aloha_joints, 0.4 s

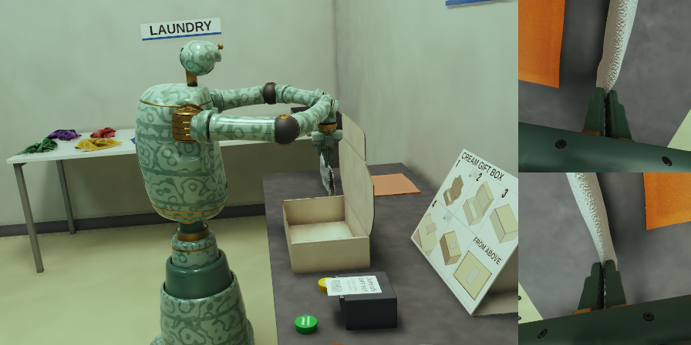R joints 91 17 -82 78 123 -118 10, 537 -76 141, -1 -1 -100, 100 -2 -1, 4. L joints 99 22 -94 81 126 -105 1, 537 100 142, -1 0 -100, -100 1 1, 4. Torso joints 337. Base. Camera 269 -1857 638, 1 96 -27, 100 -3 -8
[1.727, 0.382, -1.645, 1.407, 2.200, -1.835, 0.018, 0.04, 1.585, 0.305, -1.428, 1.361, 2.141, -2.056, 0.181, 0.04, 0.337, 0.000, 0.000, 0.000]

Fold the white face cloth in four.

[1.724, 0.389, -1.647, 1.425, 2.195, -1.829, 0.028, 0.00, 1.577, 0.320, -1.427, 1.393, 2.129, -2.044, 0.191, 0.00, 0.337, 0.000, 0.000, 0.000]
